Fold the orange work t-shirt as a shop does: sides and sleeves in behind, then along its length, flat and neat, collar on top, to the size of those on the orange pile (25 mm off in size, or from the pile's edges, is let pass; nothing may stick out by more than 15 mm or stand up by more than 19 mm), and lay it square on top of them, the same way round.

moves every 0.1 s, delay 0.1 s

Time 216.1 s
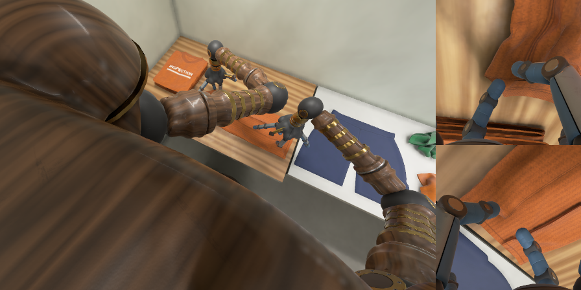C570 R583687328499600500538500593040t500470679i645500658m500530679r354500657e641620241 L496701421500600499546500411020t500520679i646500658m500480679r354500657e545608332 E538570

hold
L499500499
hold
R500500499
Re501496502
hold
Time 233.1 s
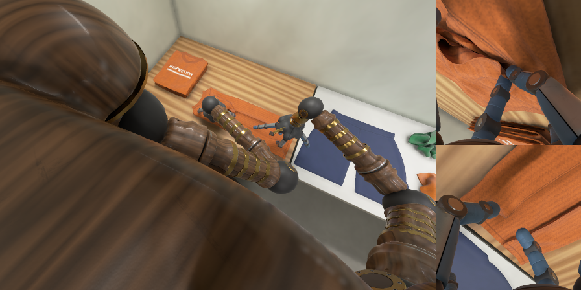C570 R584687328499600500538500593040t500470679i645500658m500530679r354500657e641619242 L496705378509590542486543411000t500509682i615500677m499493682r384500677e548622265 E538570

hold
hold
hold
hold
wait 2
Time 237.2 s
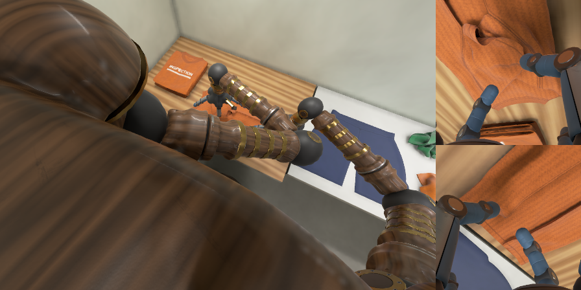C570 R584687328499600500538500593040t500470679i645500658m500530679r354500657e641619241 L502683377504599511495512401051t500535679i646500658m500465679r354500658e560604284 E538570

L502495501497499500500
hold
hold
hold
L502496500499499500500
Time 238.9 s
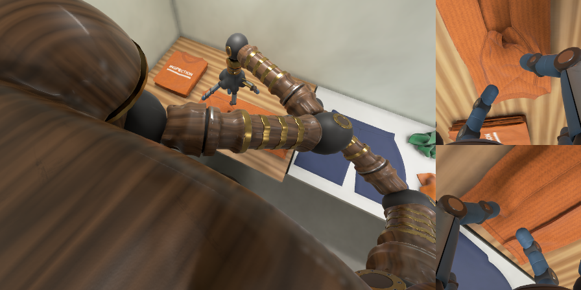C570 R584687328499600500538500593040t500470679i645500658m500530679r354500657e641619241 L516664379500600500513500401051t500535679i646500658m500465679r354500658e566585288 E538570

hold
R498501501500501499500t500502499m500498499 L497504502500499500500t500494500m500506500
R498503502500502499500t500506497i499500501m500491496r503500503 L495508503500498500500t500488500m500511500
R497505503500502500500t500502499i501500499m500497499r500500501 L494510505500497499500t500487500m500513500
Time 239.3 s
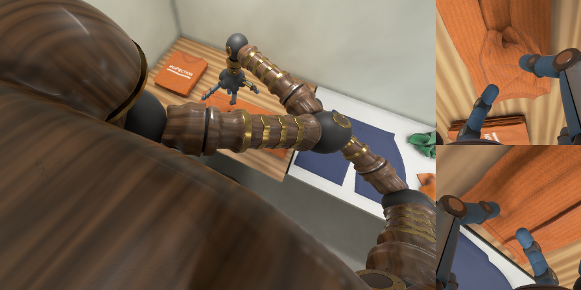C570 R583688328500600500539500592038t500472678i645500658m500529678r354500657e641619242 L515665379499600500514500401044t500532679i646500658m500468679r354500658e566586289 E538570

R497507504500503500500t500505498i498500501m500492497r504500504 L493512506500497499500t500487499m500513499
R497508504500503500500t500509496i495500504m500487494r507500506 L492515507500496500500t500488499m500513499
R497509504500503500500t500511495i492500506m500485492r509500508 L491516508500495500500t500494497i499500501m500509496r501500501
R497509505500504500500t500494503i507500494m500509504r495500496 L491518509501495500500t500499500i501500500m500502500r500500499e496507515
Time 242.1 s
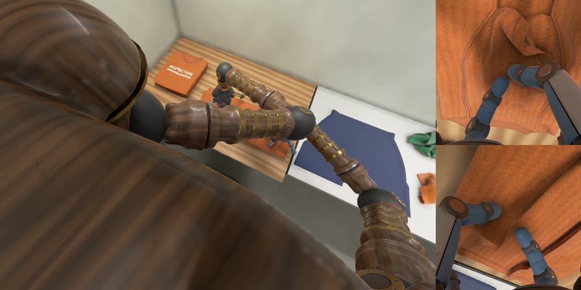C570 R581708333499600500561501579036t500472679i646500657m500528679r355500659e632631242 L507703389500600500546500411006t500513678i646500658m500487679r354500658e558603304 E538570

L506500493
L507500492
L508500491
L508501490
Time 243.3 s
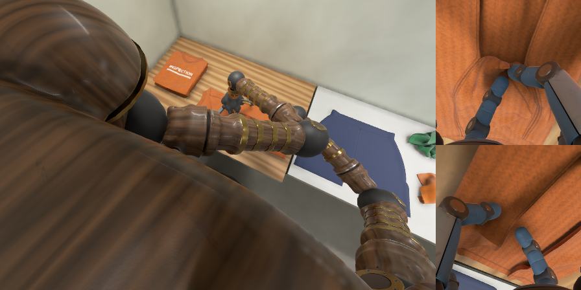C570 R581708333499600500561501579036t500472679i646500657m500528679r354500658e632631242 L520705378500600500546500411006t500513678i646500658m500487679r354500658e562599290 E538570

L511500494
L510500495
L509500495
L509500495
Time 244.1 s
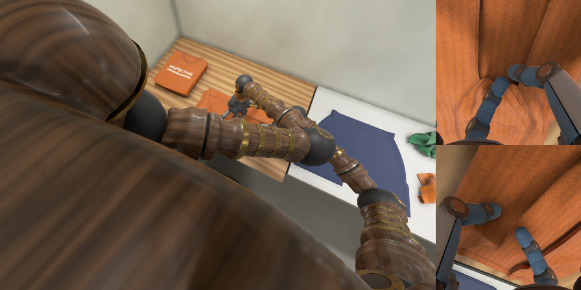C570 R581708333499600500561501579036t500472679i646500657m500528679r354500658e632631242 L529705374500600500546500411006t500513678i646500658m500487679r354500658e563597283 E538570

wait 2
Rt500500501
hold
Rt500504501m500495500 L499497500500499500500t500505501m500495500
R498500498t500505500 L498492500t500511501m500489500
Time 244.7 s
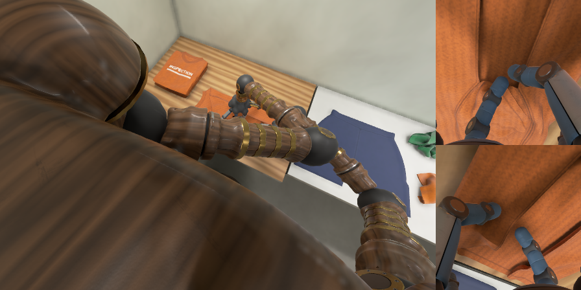C570 R581708333499600500561501579036t500473679i646500657m500527679r354500658e632631242 L530705373500600500546500411006t500513679i646500658m500487679r354500658e563595282 E538570

R497500497t500506500m500494500 L498486501500499500500t500515500m500484500
R497499497t500506500m500494500 L498481501
R496499497t500506500m500494500 L498477502500498500500
R496499496t500506499m500494499 L498475503t500502500
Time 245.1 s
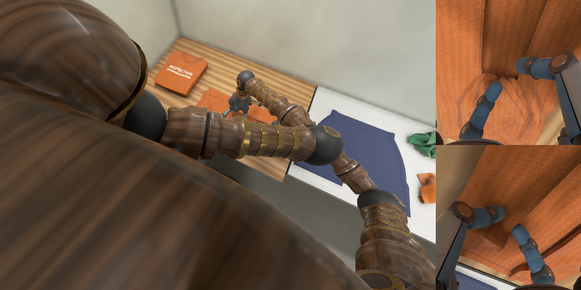C570 R581708332499600500561501579021t500480679i646500657m500520679r354500658e632631242 L529698374500600500547500412036t500528679i646500658m500472679r354500658e564592282 E538570

R497499497t500506499m500494499 L497473505500498500500t500501500
R497500498t500505500m500494500 L497472506499498500500e505481509
R498500498t500504500m500495500 L497472508499498500500
Rt500505500m500494500 L497472508500498500500
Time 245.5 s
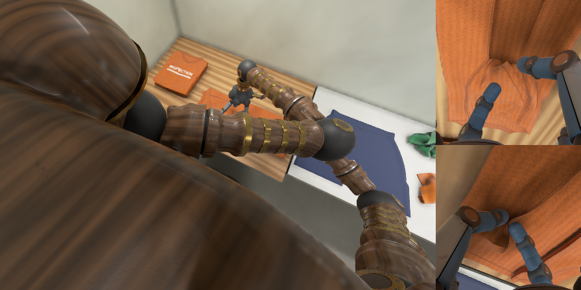C570 R580708331499600500561501579007t500487679i646500657m500514679r354500658e632632241 L529686376500600500550500413039t500529679i646500658m500471679r354500658e566586284 E538570

Rt500505500m500494499 L497474508500498500500
Rt500505500m500493500 L498477507500498500500
Rt500506500m500492501 L498481507500498500500
Rt500508500m500491499 L498485506
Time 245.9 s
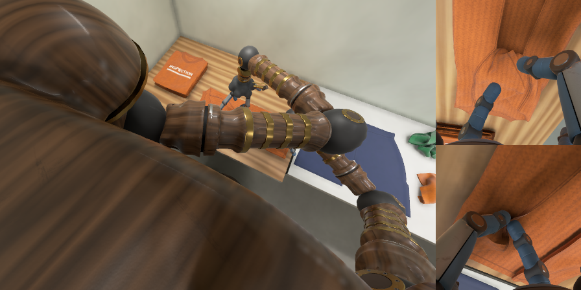C570 R580708331499600500561501579000t500491680i646500657m500510682r354500658e632632241 L528675379500600500553500415039t500530679i646500658m500471679r354500658e567579286 E538570

Rt500509498i500500501m500488495r501500500 L498490504
Rt500516489i495500505m500473485r505500504 L498495501
Rt500526481i493500506m500462474r508500506
Rt500529479i491500508m500457470r508500506
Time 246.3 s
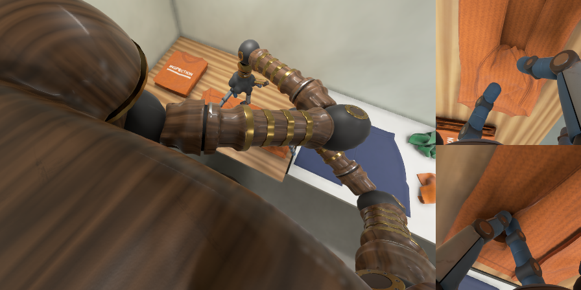C570 R580708331499600500561501579000t500492682i644500660m500505682r357500660e632632241 L528672381500600500553500415039t500530679i646500658m500471679r354500658e568577288 E538570

Ri492500506r508500506 L499500500
R498500499i492500506m500458470r508500505
R498498499i492500506r508500505
R498496499i492500505r508500505
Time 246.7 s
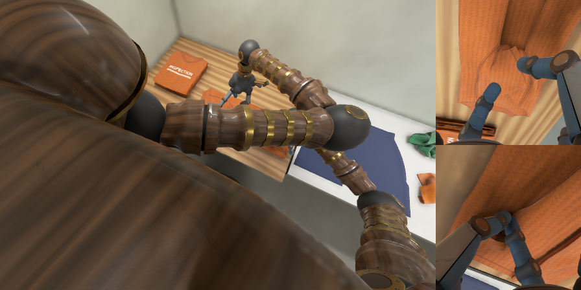C570 R580708331499600500561501579000t500492681i633500668m500504681r368500667e632632241 L528672381500600500553500415039t500530679i646500658m500471679r354500658e568577288 E538570

R498494499i495500503r507500504
R498492498m500460471r507500504e503495503
R498491498i496500502r506500504
R498490498i495500503r505500503
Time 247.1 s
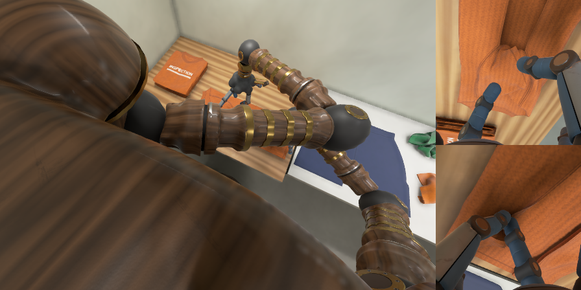C570 R579705330499600500561500579000t500491682i627500672m500503681r376500672e633631241 L528672381500600500553500415039t500530679i646500658m500471679r354500658e567577287 E538570

R498490497i495500503r506500503
R497489496i496500502r506500503
R496489496i498500501
R496490496i499500500
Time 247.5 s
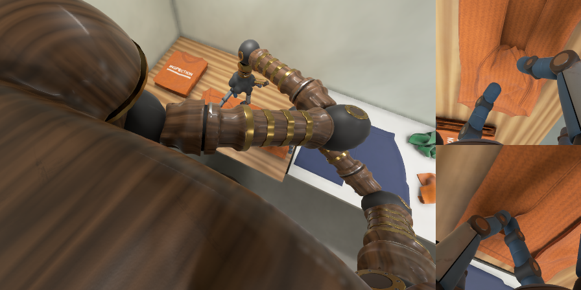C570 R579701329499600500561500579000t500491682i621500675m500503681r383500676e634630240 L528672381500600500553500415039t500530679i646500658m500471679r354500658e567577288 E538570

R496491495t500503497i501500499m499500500r496500498
R497491495i511500493m500503498r485500492
R497492495i517500489r479500488
R497493496t500505497i517500488m500499496r481500488
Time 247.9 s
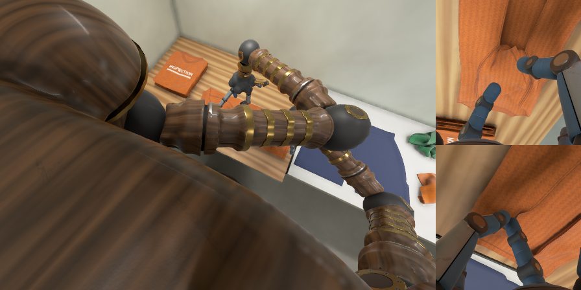C570 R578697327499600500561500579000t500491681i627500672m500506682r375500672e634629240 L528672381500600500553500415039t500530679i646500658m500471679r354500658e567577288 E538570

R497495497t500507496i503500498m500491493r497500498
R497496498t500503498i495500503m500495496r505500503
Ri496500503m500494496r504500502
Rt500503498
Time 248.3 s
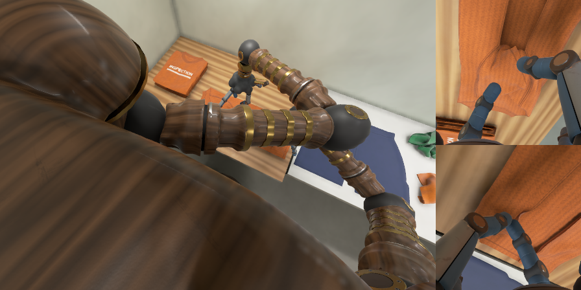C570 R577695326499600500561501579000t500493679i633500667m500509680r367500668e635629239 L528672381500600500553500415039t500530679i646500658m500471679r354500658e567577288 E538570

R499499499r499500500
Ri499500501r500500501
Rt500502499i499500501m500494497
R499500501t500494500i503500498m500503498r497500498
R500500502t500481501i510500493m500516500r491500493
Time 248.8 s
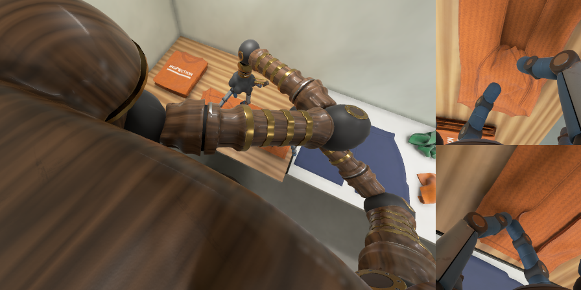C570 R577695326499600500561501579000t500493679i633500668m500509680r367500668e635629239 L528672381500600500553500415039t500530679i646500658m500471679r354500658e567577288 E538570

R501500502t500476501i513500490m500524500r488500490
R502500503t500481500m500521501r490500492
R503501503
R503501504e502496504
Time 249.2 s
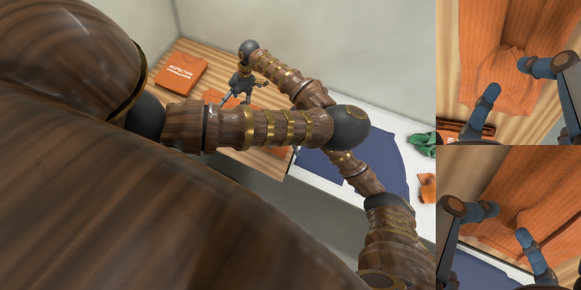C570 R578695327499600500561501579043t500469679i644500659m500530679r354500658e635629240 L528672381500600500553500415039t500530679i646500658m500471679r354500658e567577288 E538570

R503501504
R503501504
R503501504m500499500
R503501504t500501500
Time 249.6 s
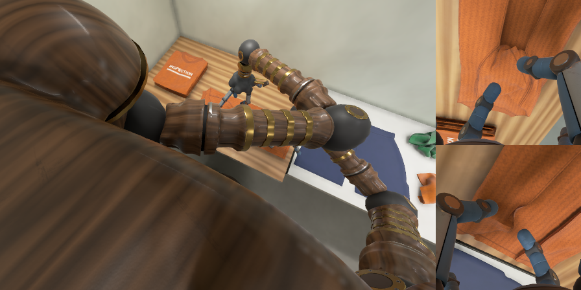C570 R580696329499600500561501579047t500467679i644500659m500533679r354500657e635628240 L528672381500600500553500415039t500530679i646500658m500471679r354500658e567577288 E538570

R502501503
R502500503
R501500502
R501500501
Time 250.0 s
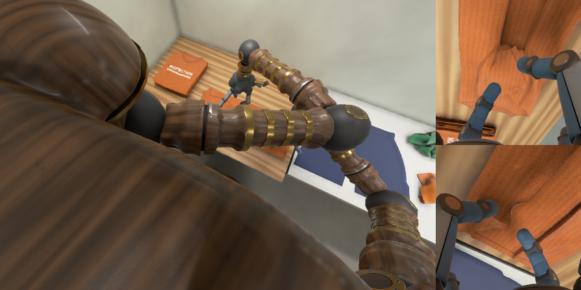C570 R582697330499600500561501579045t500468679i644500659m500532679r354500657e635627241 L528672381500600500553500415039t500530679i646500658m500471679r354500658e567577288 E538570

R500500501
hold
hold
hold
R498502499
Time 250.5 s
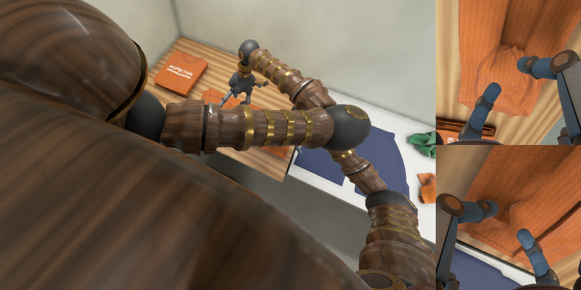C570 R582697331499600500561501579045t500468679i644500659m500532679r354500657e635627241 L528672381500600500553500415039t500530679i646500658m500471679r354500658e567577287 E538570

R498504499
R498506499
R499508499
R499510499
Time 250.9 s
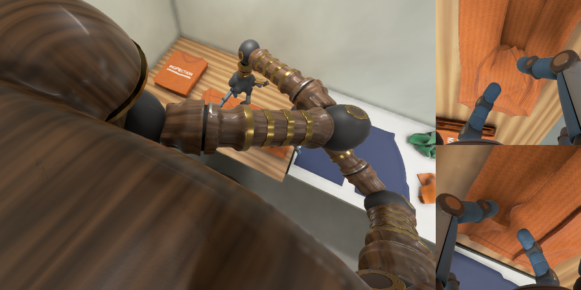C570 R582699330499600500561501579045t500468679i644500659m500532679r354500657e635628241 L528672381500600500553500415039t500530679i646500658m500471679r354500658e567577288 E538570

R498511500
R498511500
R498511499e498501501
R498510499
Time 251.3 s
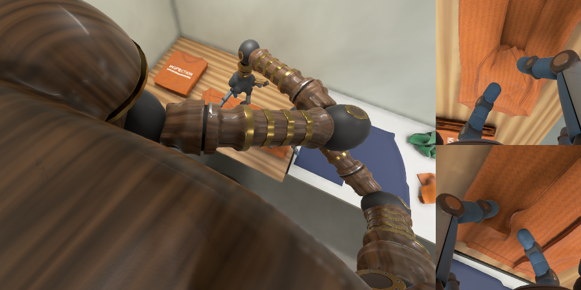C570 R582704330499600500561501579045t500468679i644500659m500532679r354500657e633630240 L528672381500600500553500415039t500530679i646500658m500471679r354500658e567577288 E538570

R498509499
R498507499
R498505499
hold
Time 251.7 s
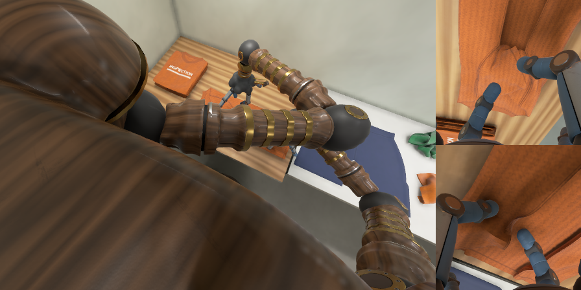C570 R581709330499600500561501579045t500468679i644500659m500532679r354500657e633631240 L528672381500600500553500415039t500530679i646500658m500471679r354500658e567577288 E538570

R499500500
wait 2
Rt500502501m500497500
R498500499t500504501m500495500
R498500498t500505500m500495500
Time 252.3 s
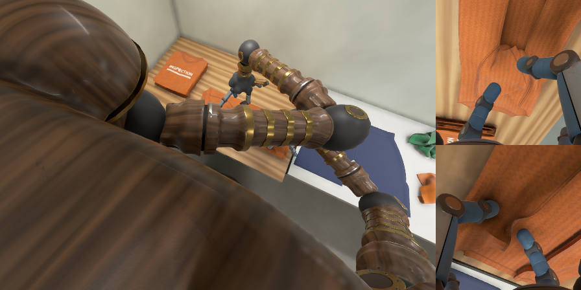C570 R581709330499600500561501579044t500469679i644500659m500532679r354500657e632631240 L528672381500600500553500415039t500530679i646500658m500471679r354500658e567577288 E538570

R497500498t500506500m500494500
R497501497t500506500m500494500
R497500497t500505500m500494500
R497500498t500505500m500494500
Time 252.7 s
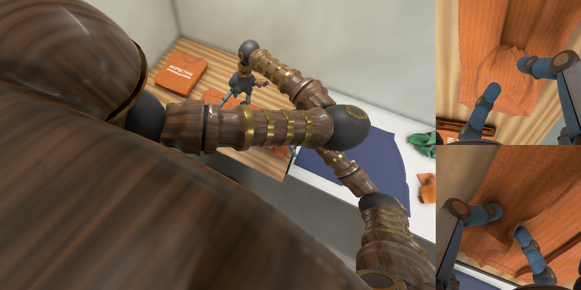C570 R581709329499600500561501579030t500476679i644500659m500525679r354500657e632632239 L528672381500600500553500415039t500530679i646500658m500471679r354500658e568577288 E538570

R497501498t500505500m500493499
Rt500505500m500493499
R498500498t500505500m500493499
Rt500505500m500494500
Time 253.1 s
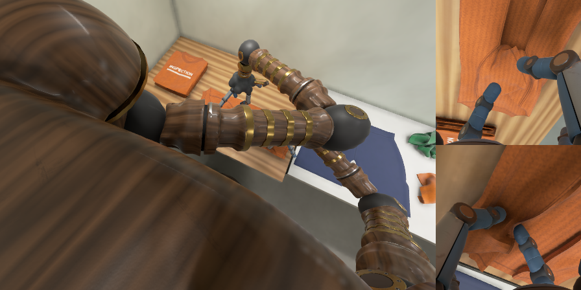C570 R580709328499600500561501579017t500482679i644500659m500519679r354500657e632632239 L528672381500600500553500415039t500530679i646500658m500471679r354500658e568577288 E538570

R499501499t500506500m500494500
Rt500506499m500493499
Rt500506499m500492498
Rt500502499m500496498
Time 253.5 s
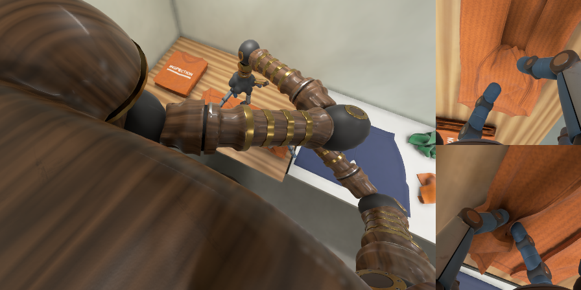C570 R580709328499600500561501579007t500488680i644500659m500514681r354500657e632632239 L528672381500600500553500415039t500530679i646500658m500471679r354500658e568577288 E538570

Rt500510495i500500499m500484491r502500502
Rt500519488i497500503m500471481r505500505
Rt500525483i493500506m500462472r509500508
Ri492500506r509500507
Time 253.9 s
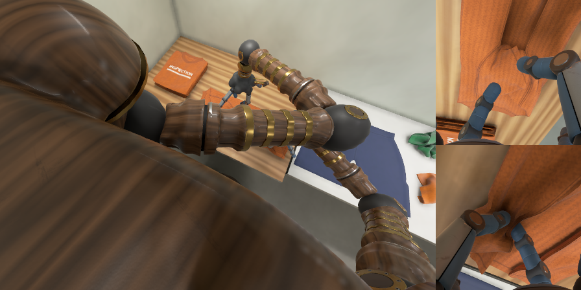C570 R580709328499600500561501579002t500491679i641500662m500512680r357500661e632632238 L528672381500600500553500415039t500530679i646500658m500471679r354500658e568577288 E538570

Ri492500506m500464473r508500506
Ri493500505r508500506
Ri493500505r508500505
Ri494500504r507500505
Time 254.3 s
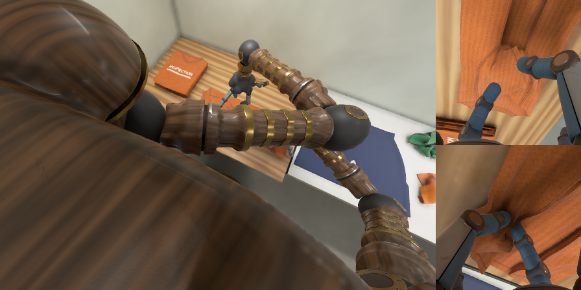C570 R580709328499600500561501579001t500491679i632500669m500512680r367500669e632632238 L528672381500600500553500415039t500530679i646500658m500471679r354500658e568577288 E538570

Ri497500502r505500503
Rr504500502
Ri499500500r501500500
R499499499r502500501
R499497499i498500501r504500502
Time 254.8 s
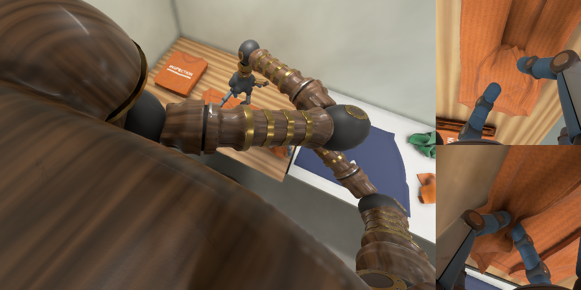C570 R580709328499600500561501579001t500491679i627500672m500512680r375500673e632632238 L528672381500600500553500415039t500530679i646500658m500471679r354500658e568577288 E538570

R498495499i495500502
R498492498i495500503r504500502
R497490497i495500502r503500501
R497489497i496500502r503500501
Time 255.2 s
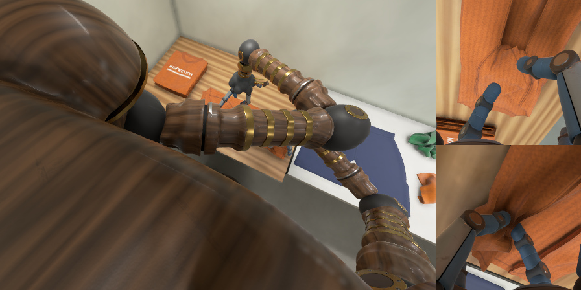C570 R579707327499600500561501579001t500491679i622500674m500511680r379500675e633632238 L528672381500600500553500415039t500530679i646500658m500471679r354500658e567577288 E538570

R497490497r503500501
R496490496i496500501r503500501e504495502
R496490495i497500501
R496491496
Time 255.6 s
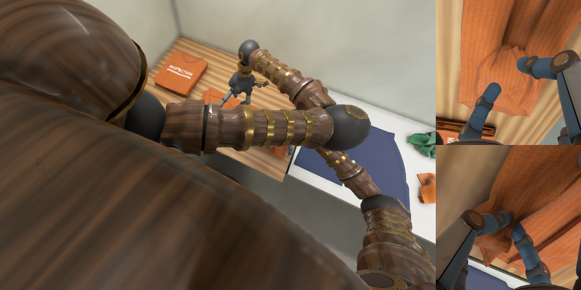C570 R579702326499600500561500579001t500491679i618500676m500511680r383500676e634631238 L528672381500600500553500415039t500530679i646500658m500471679r354500658e567577288 E538570

R496493496
R497494497
R498496498
hold
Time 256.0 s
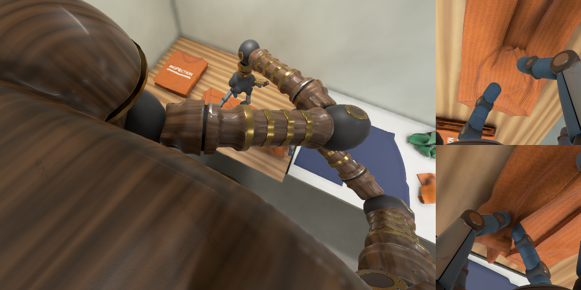C570 R578699325499600500561500579001t500491679i616500677m500511680r384500677e635630238 L528672381500600500553500415039t500530679i646500658m500471679r354500658e567577288 E538570

hold
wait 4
R499501501
R500503502
R500505503
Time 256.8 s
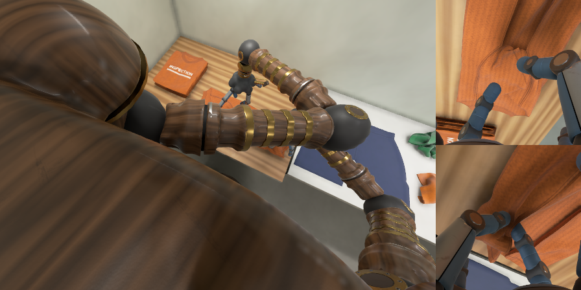C570 R578699325499600500561501579001t500491679i616500677m500511680r384500677e635630238 L528672381500600500553500415039t500530679i646500658m500471679r354500658e567577288 E538570

R501507503
R501508503
R501508503
R501509503
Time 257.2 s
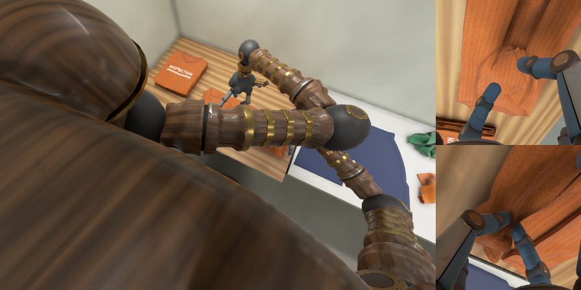C570 R578702326499600500561501579001t500491679i616500677m500511680r384500677e634631238 L528672381500600500553500415039t500530679i646500658m500471679r354500658e567577288 E538570

R501509503
R501508503
R501508502
R500506501
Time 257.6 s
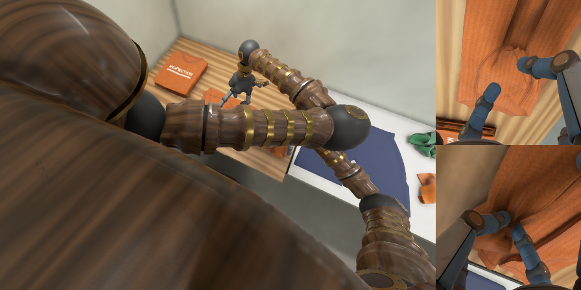C570 R579706328499600500561501579001t500491679i616500677m500511680r384500677e633632238 L528672381500600500553500415039t500530679i646500658m500471679r354500658e567577288 E538570

R500504501
hold
R499501500
hold
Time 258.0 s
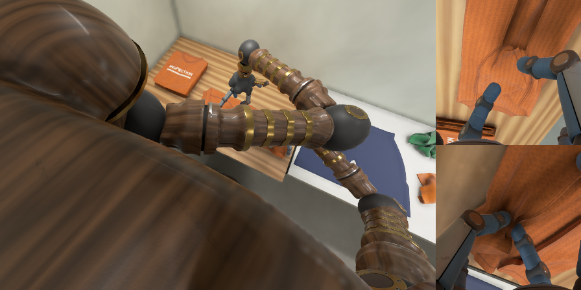C570 R580708328499600500561501579001t500491679i616500677m500511679r384500677e632632238 L528672381500600500553500415039t500530679i646500658m500471679r354500658e568577288 E538570

hold
Rt500520486i502500499m500468476r498500499
R500501500t500503493i513500493m500488488r487500494
R500501501t500481499i517500491m500515498r477500487
R500501502t500475502i522500486m500526501r474500482
R500500502t500475503i518500487m499530504r483500487
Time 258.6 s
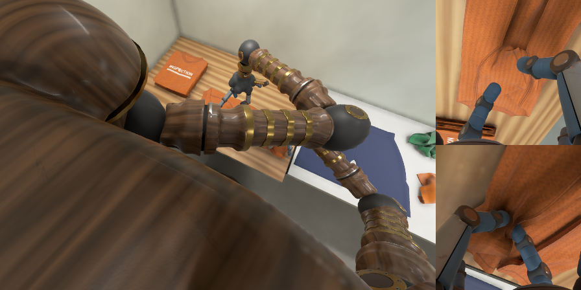C570 R580709328499600500561501579006t500486676i627500671m500511675r371500671e632632238 L528672381500600500553500415039t500530679i646500658m500471679r354500658e568577288 E538570

R500499502t500481501i513500490m500517502
R500499502t500486501
R501499502t500491501m500503501e502496504
R501500502t500503499i499500500m500496499
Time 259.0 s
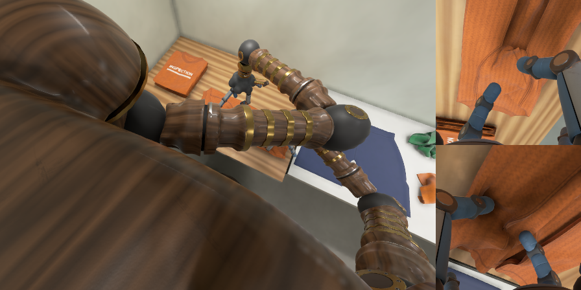C570 R581709329499600500561501579059t500458678i646500658m500537678r354500658e632632239 L528672381500600500553500415039t500530679i646500658m500471679r354500658e568577288 E538570

R501500502t500515496i496500503m500485494r504500503
R501500502t500524491i493500506m500474487r507500506
R500499502t500522491i492500506m500473486r508500506
R500499502t500510496i492500506m500487494r508500506
